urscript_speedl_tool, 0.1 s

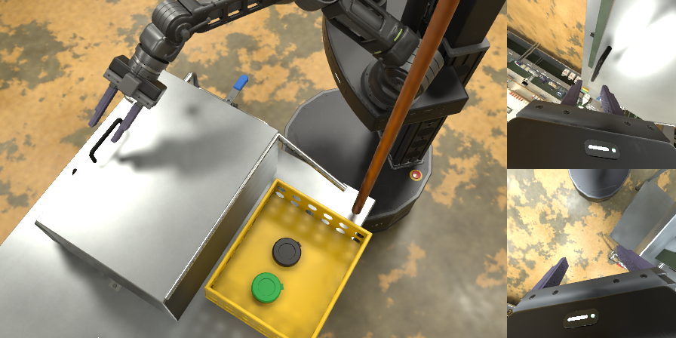R -201 1100 1043, 0 100 0, 23 0 -97, 110. L -317 983 551, -59 59 -55, 80 34 -49, 43. Camera 2167, -1 91 42, 100 1 0

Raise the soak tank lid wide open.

speedl(in_tool([0.000, 0.000, 0.000, 0.00, 0.00, 0.00]), a=5) # right
rq_move(0) # right
speedl(in_tool([0.064, 0.014, 0.101, 0.00, 0.00, 0.00]), a=5) # left
rq_move(247) # left
